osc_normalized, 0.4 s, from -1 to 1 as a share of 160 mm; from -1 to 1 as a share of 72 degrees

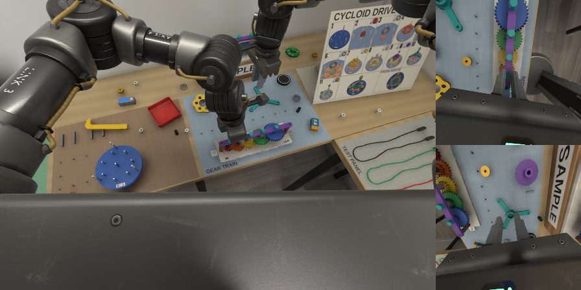R 581 -139 121, 0 0 -100, 93 37 0, 25. L 393 -74 85, 4 -26 -97, -99 -13 0, 13. Base. Camera 110 0 630, 42 0 -91, -1 -100 0

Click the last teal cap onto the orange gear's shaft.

[-0.002, 0.001, 0.002, 0.000, 0.000, 0.000, 0.55, -0.002, 0.000, -0.016, 0.000, 0.000, 0.000, 1.00, 0.000, 0.000, 0.000]
